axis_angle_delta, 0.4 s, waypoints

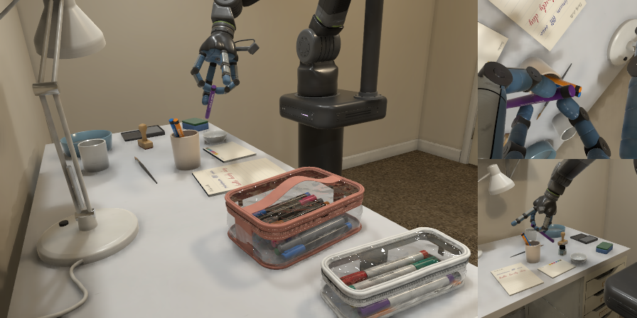R 498 191 196, 37 31 -87, 93 -13 35, 9, tips 0 -13 132, 101 0 140, -1 12 132, -57 0 154. Camera 807 1006 329, -39 -86 -34, -90 43 -6

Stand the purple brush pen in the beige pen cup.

position: 8.2 1.6 4.4; rotation: 0.86 -0.12 -0.50 31.3; gripper: 0.0; thumb: 0.0 0.3 -0.2; index: 0.0 0.0 0.0; middle: 0.1 -0.3 -0.2; ring: 0.2 -0.1 0.0
